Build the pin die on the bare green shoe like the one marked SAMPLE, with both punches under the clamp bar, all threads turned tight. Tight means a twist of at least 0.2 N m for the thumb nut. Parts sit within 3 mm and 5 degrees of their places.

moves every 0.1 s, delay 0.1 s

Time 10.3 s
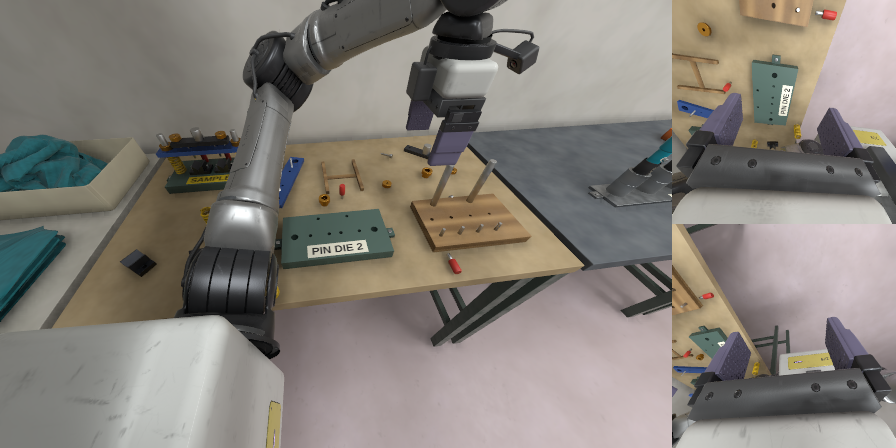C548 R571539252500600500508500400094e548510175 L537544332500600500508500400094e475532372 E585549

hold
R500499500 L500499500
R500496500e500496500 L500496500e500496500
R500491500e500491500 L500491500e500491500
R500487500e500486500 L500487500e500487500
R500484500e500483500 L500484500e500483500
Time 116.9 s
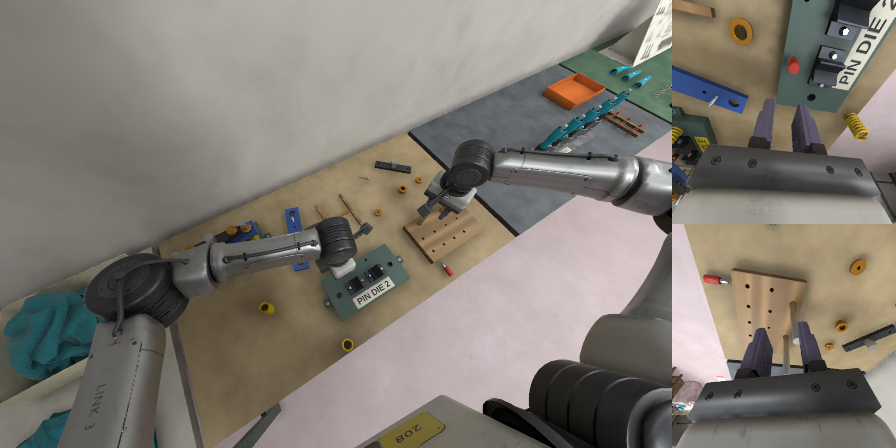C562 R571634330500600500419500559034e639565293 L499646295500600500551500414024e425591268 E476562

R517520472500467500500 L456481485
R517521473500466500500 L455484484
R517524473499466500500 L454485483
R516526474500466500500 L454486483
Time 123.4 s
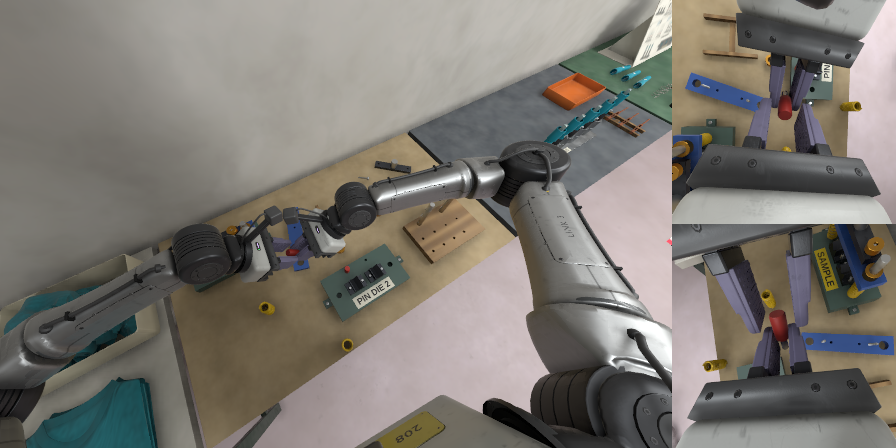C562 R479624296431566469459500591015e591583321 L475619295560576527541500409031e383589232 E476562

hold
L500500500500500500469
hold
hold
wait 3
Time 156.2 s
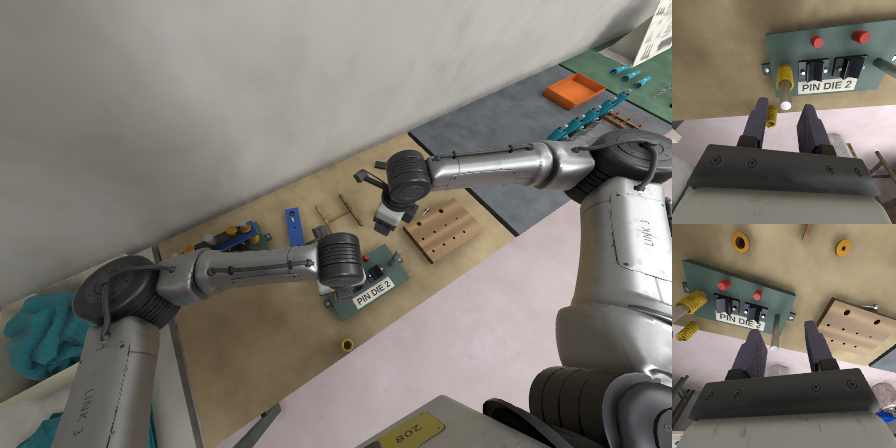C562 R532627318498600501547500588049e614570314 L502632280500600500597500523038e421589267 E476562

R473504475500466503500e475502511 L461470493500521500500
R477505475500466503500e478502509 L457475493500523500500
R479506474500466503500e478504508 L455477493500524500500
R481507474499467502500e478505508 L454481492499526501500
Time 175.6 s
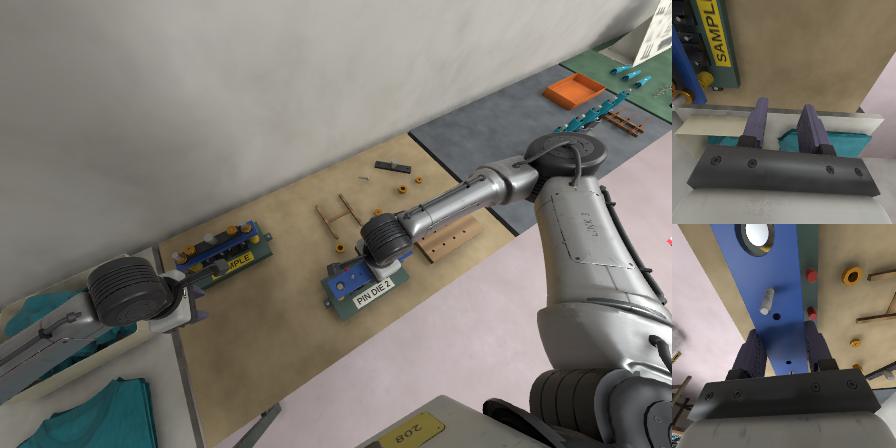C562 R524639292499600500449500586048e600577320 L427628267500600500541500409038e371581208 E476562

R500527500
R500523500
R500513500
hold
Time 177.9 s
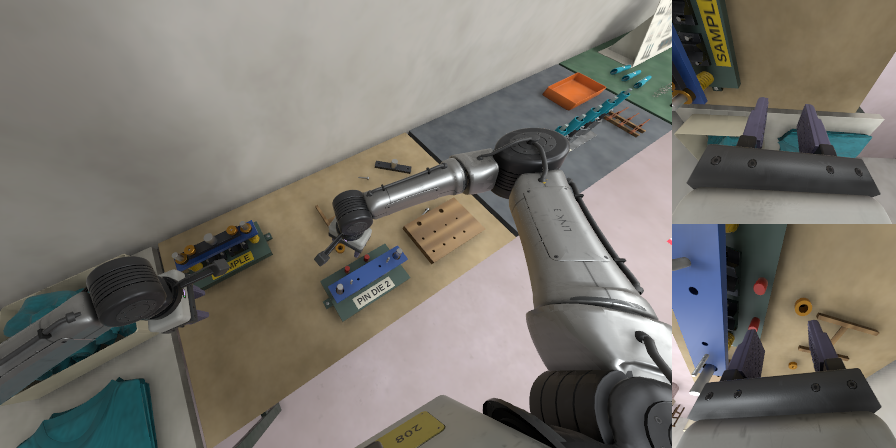C562 R509649312500600499412501547056e586579323 L427628268500600500541500409038e371581208 E476562

R494535509501486500500e486513500
R498523502501493500500
R500510500
hold
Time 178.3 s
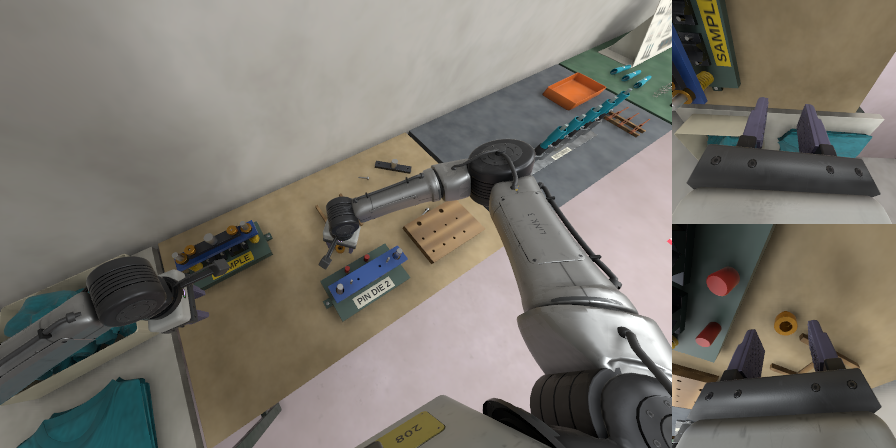C562 R505664318500600500403500526056e580585323 L427628267500600500541500409038e371581208 E476562

R500500500500500500500
hold
R500500500
R500503500500500500492
R499509500
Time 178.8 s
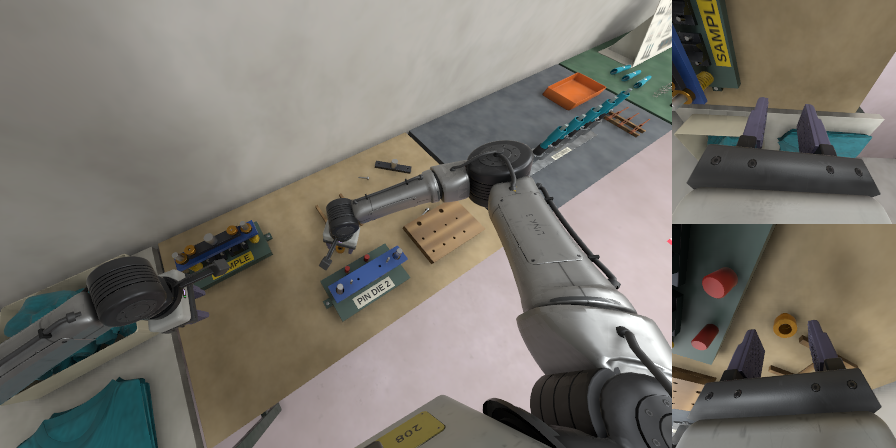C562 R505664318500600500403500525056e580585323 L427628267500600500541500409038e371581208 E476562

R498513500
R499514500
R500511500
hold
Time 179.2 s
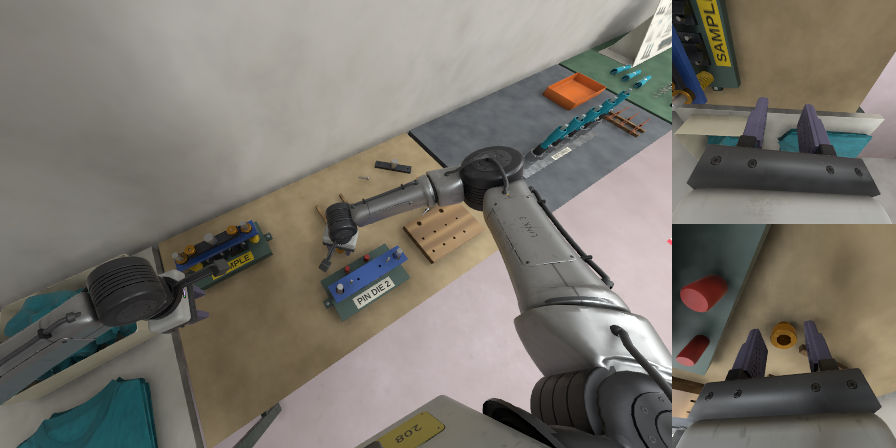C562 R505670318500600500403500525048e579588323 L427628267500600500541500409038e371581208 E476562

hold
hold
hold
hold
R500500500500500500460
R500500500500500500460
R500500500500500500460
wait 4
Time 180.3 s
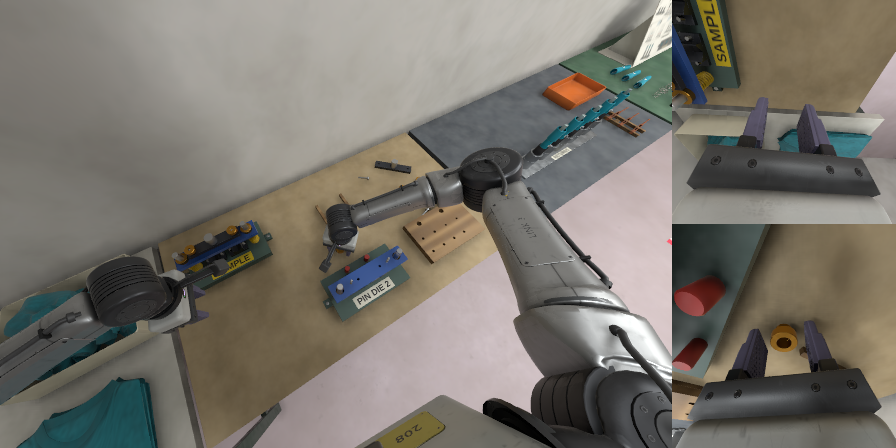C562 R505670318500600500403500525048e578589323 L427628267500600500541500409038e371581208 E476562

R500500500500500500460
hold
hold
R500494500500501500500
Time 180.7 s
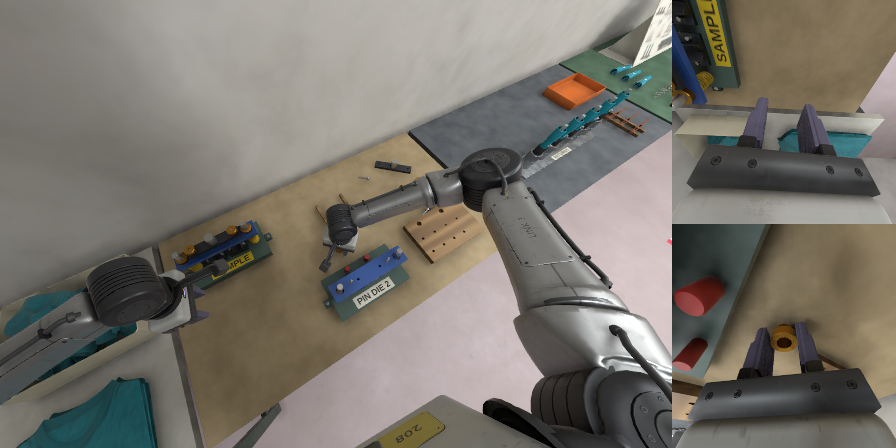C562 R505670318500600500403500525030e578589323 L427628267500600500541500409038e371581208 E476562

R500483499500503500500
R500471494500507500500
R500462486500512500500
R499459479500516500500
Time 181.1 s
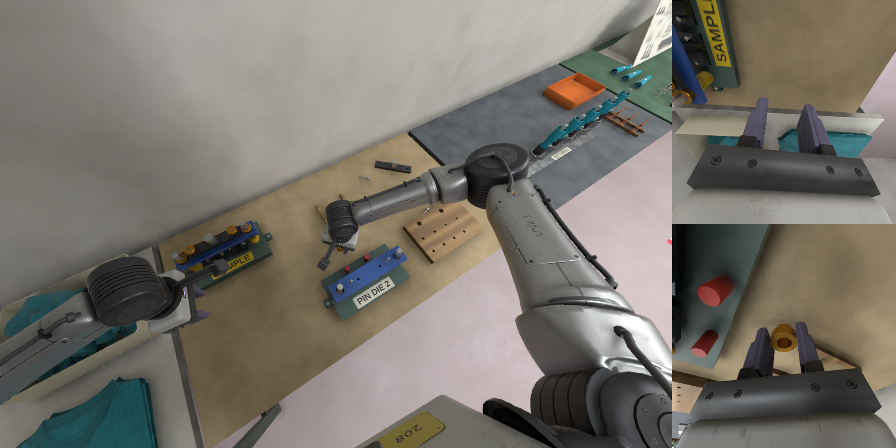C562 R505663317500600500405500530030e580586323 L427628268500600500541500409038e371581208 E476562

R499460474500519500500e502481503
R499462471499521500500e499485502
R499463468499522500500e498487502
R499466466499522500500e493487502
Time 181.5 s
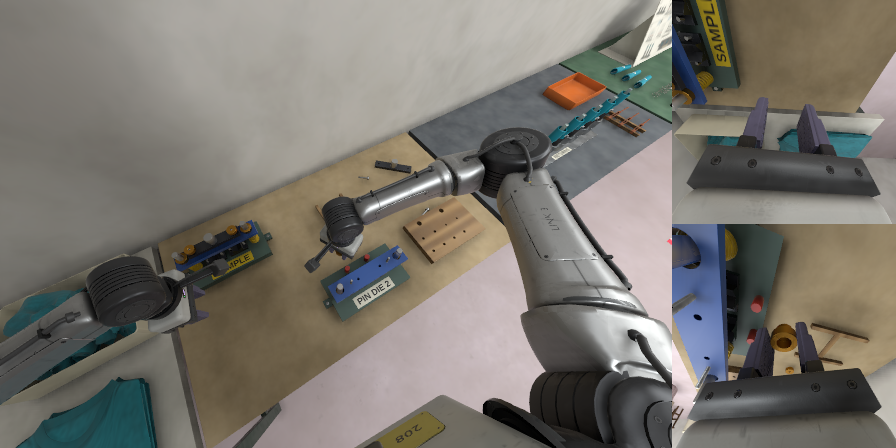C562 R505646306500600500417500556030e581578324 L427628267500600500541500409038e371581208 E476562

R498468464500521500500e490489503
R498471462500519500500e486492503
R499475460499517500500e481494502
R499488468499513500500e482499501
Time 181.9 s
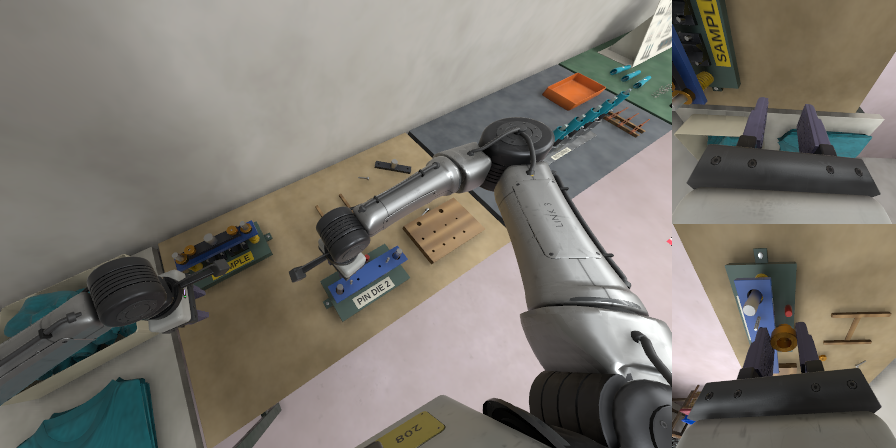C562 R504632290499600501438499579030e577574325 L427628267500600500541500409038e371581208 E476562

R499505481500508500500e486505500
R499512492
R500507497
hold
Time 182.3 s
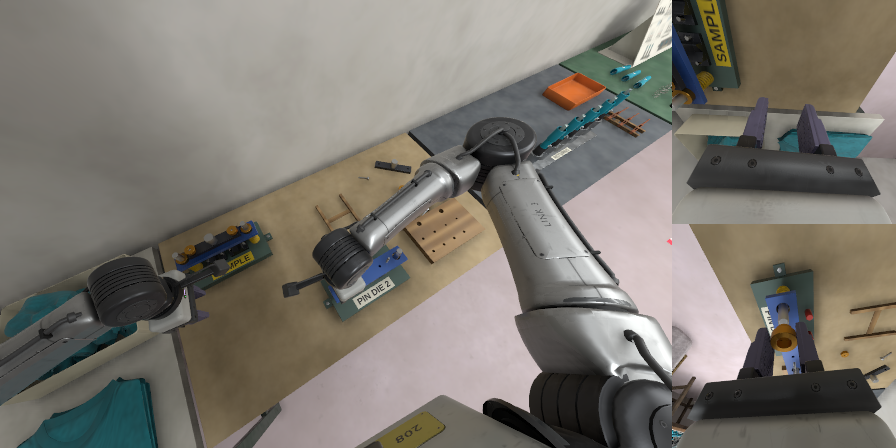C562 R504631280500600500449499586030e571575326 L427628267500600500541500409038e371581208 E476562

hold
R501506501
R501511501
R501511500
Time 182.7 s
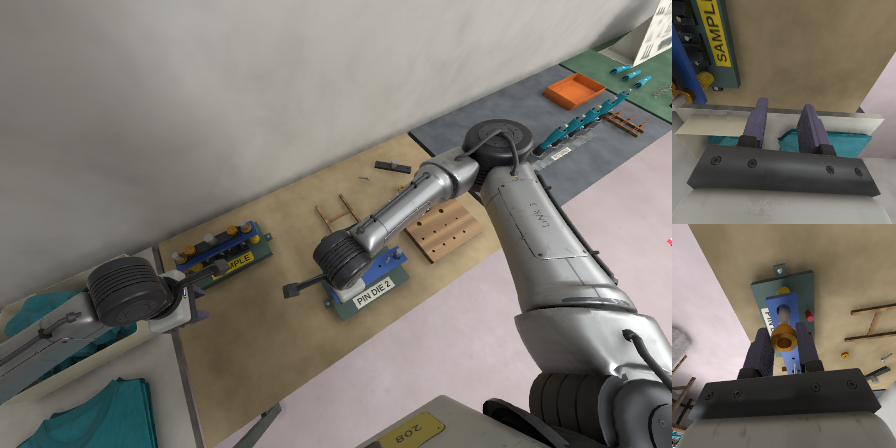C562 R504632280499600500449499586030e572576325 L427628268500600500541500409038e371581208 E476562

R500508500
R500505500
hold
hold
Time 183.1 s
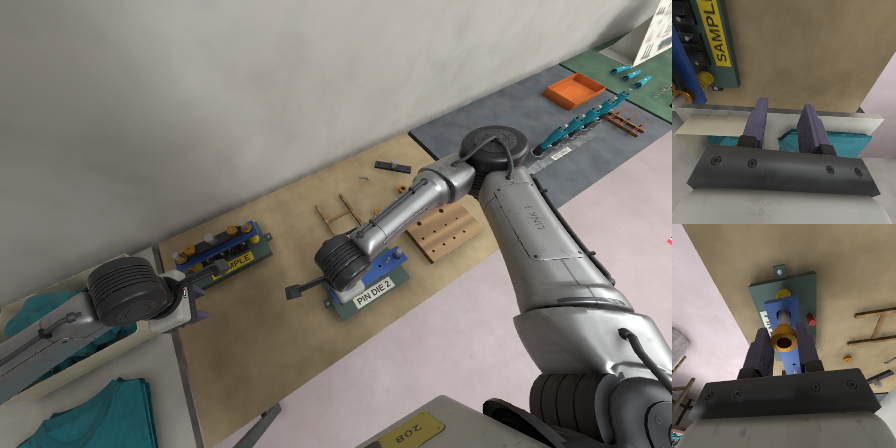C562 R504636280500600500449499586030e572578325 L427628267500600500541500409038e371581208 E476562

hold
R500505500
R500512500
R500516500
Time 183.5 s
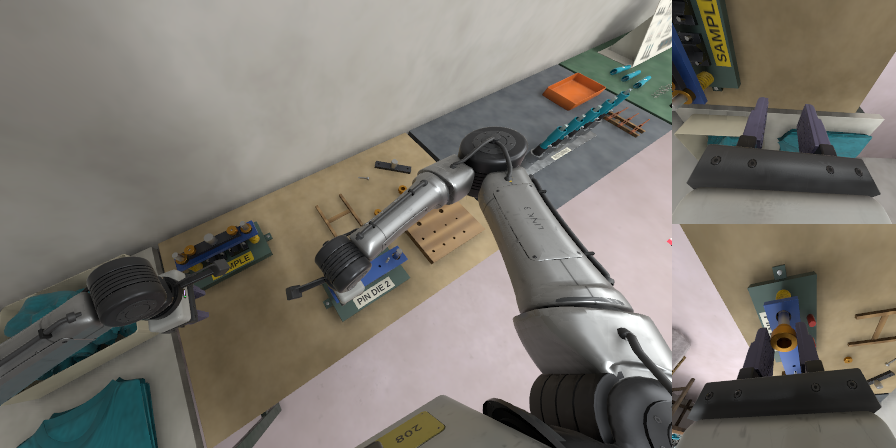C562 R504638280499600500449499586030e572579325 L427628268500600500541500409038e371581208 E476562

R499515500
R500511500
R500507500
R500506500
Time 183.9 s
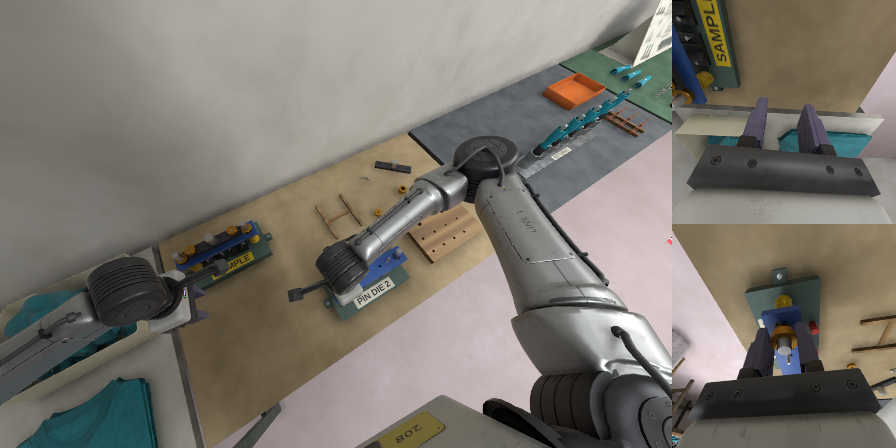C562 R504644280499600500449499586030e572583324 L427628267500600500541500409038e371581208 E476562

R500506500
R500504500
hold
hold
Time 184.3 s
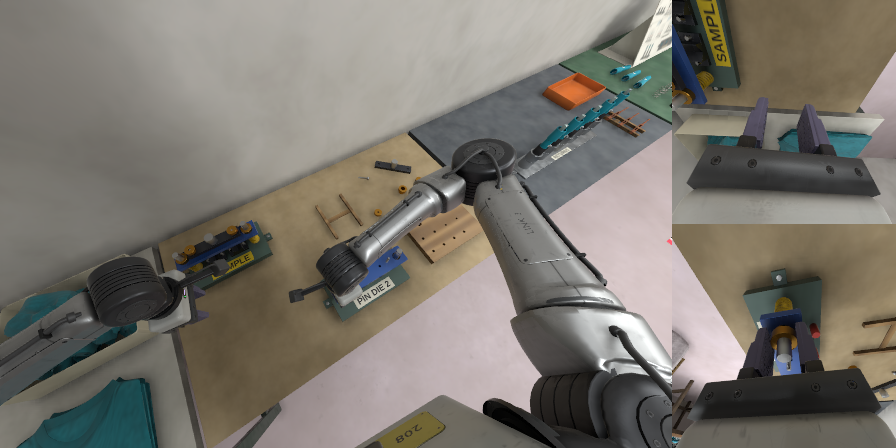C562 R504646280499600500449499586030e572585324 L427628267500600500541500409038e371581208 E476562

R500500500
R500500500500500500510
R500500500500500500505
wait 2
R500499500
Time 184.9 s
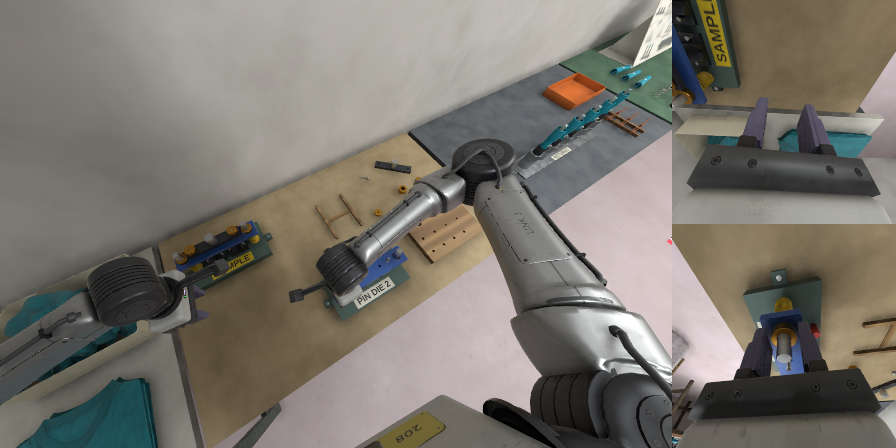C562 R504646280499600500449499586035e572585324 L427628267500600500541500409038e371581208 E476562

R500493500
R500488500
R500491500
hold
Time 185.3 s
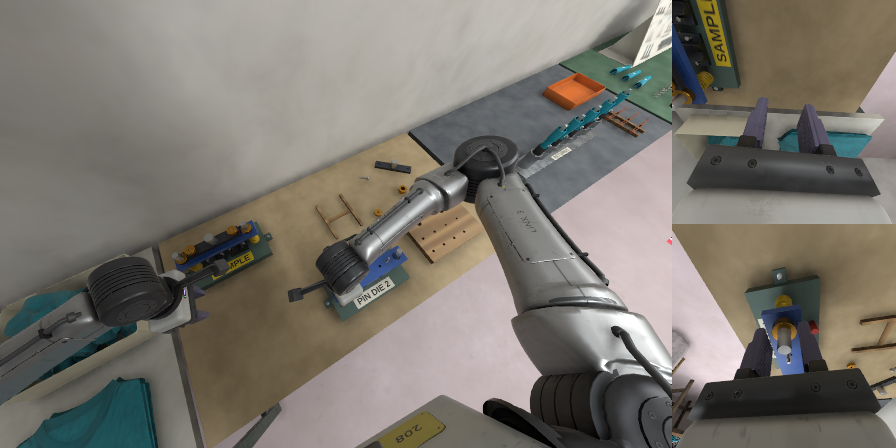C562 R504643280499600500449499586035e572583324 L427628268500600500541500409038e371581208 E476562

hold
hold
R500500500500500500485
hold
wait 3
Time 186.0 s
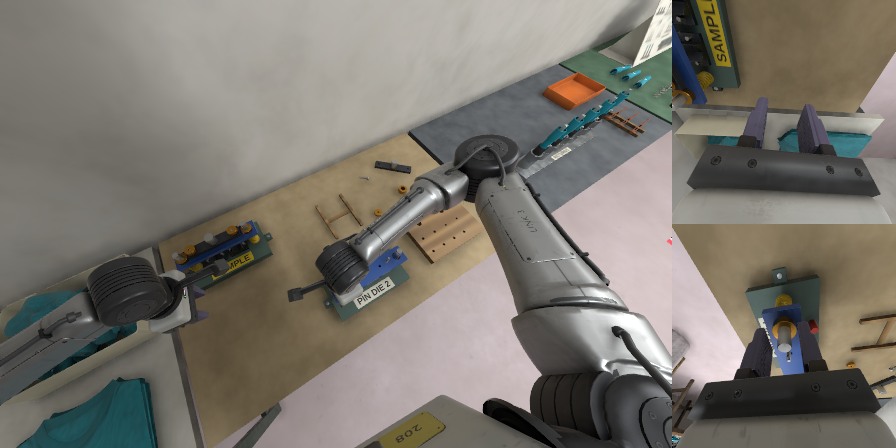C562 R504642280499600500449499586033e572583325 L427628267500600500541500409038e371581208 E476562

hold
R501502500499500499500
R502505500
R502507500
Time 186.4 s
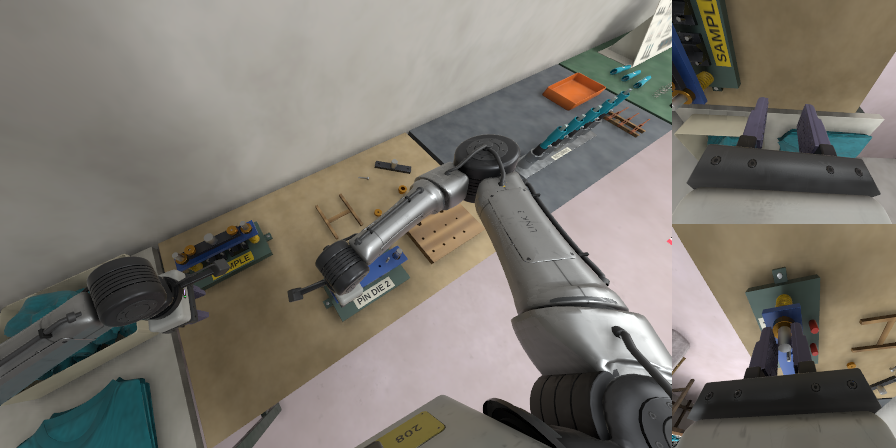C562 R504643280500600500449500586020e572583324 L427628267500600500541500409038e371581208 E476562

R501507499
R501507499500500499500
R500508500
R501510500
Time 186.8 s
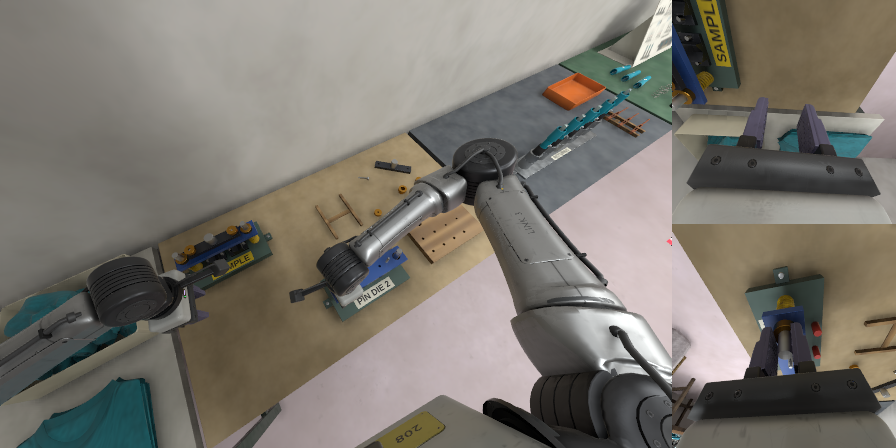C562 R505645280501600500449501586020e572585324 L427628268500600500541500409038e371581208 E476562

R502513499
R502514499499501498500
R502515499
R501511499500500499500
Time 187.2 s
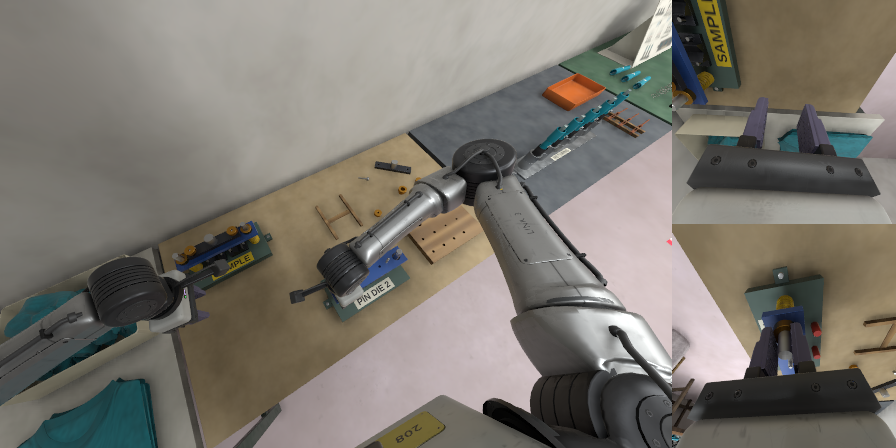C562 R505646280500600500449501586020e572585324 L427628268500600500541500409038e371581208 E476562

R499505500500500500500
R498501501500500500500
hold
hold
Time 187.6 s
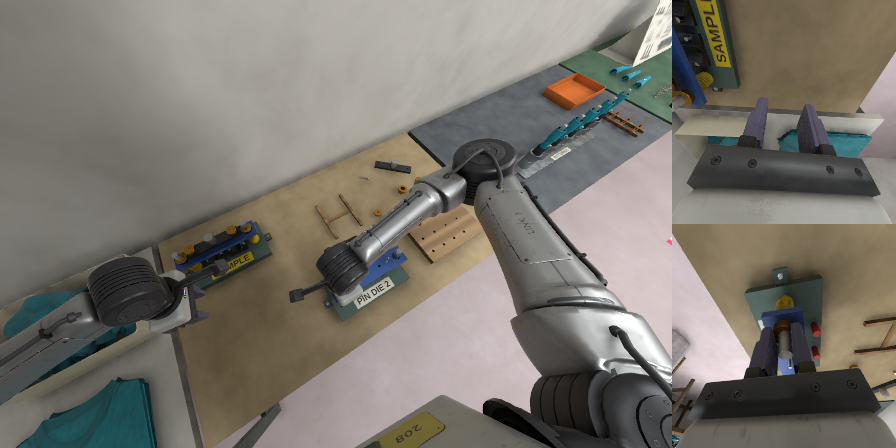C562 R504645280500600500449500586020e572585324 L427628267500600500541500409038e371581208 E476562

hold
hold
R500488500500500500528
R501474501
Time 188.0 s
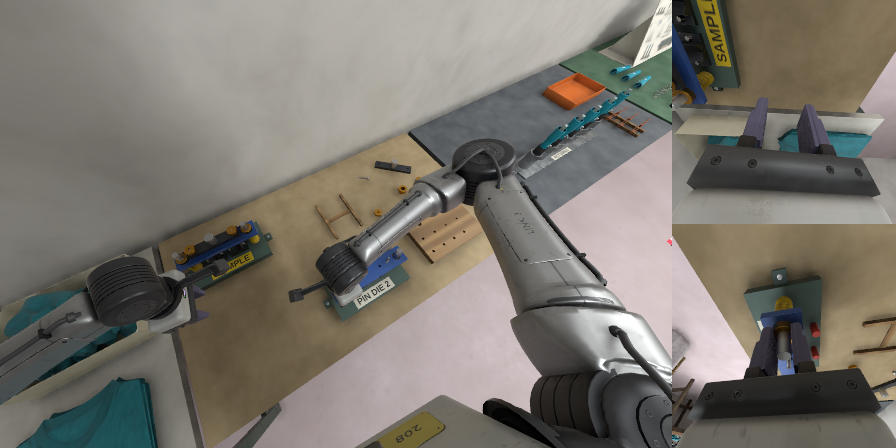C562 R504645280500600500449500586020e572585324 L427628268500600500541500409038e371581208 E476562

R505465509
R511465518e522470502
R519475530
R524489539
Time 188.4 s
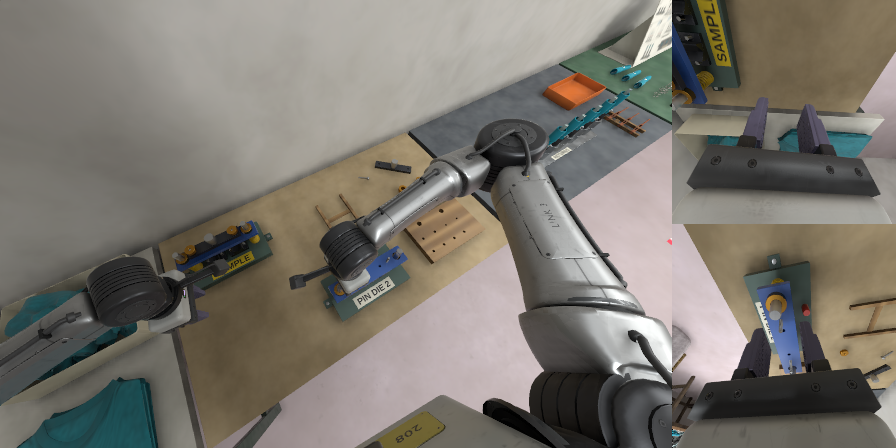C562 R507631286500600500449500586043e577575325 L427628268500600500541500409038e371581208 E476562

R527498543
R527503543
R526506543
R527508543
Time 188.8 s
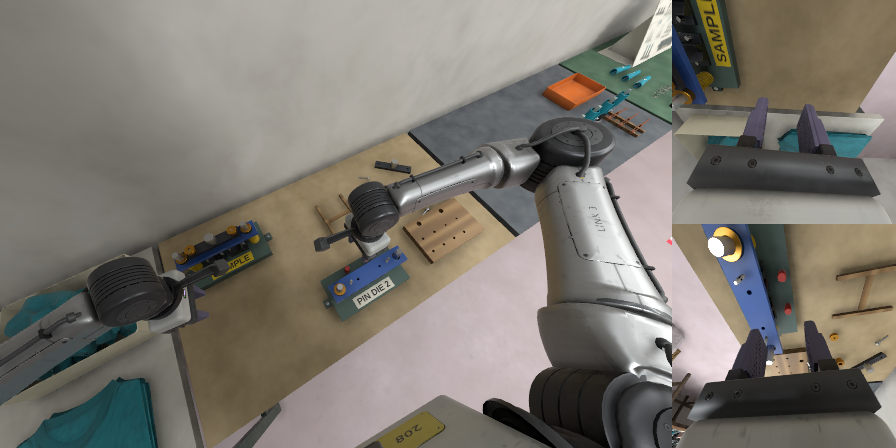C562 R519630305500600500449500586048e596571321 L427628267500600500541500409038e371581208 E476562

R527510542
R527511542
R526512542e521499490
R526513542
